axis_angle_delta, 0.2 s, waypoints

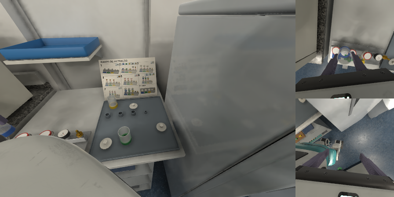R 161 -243 1179, 0 0 -100, 0 -100 0, 128. L 18 689 1047, 0 -1 -100, 85 -52 1, 54. Base. Head 31 40. Camera 142 45 1373, 65 40 -64, 52 -85 0

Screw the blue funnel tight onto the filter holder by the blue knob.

right position: -0.1 -0.1 0.0
left position: -4.2 2.7 -1.7; rotation: 0.28 0.04 0.96 1.7; gripper: 4.4
base: 0.0 0.0 0.0
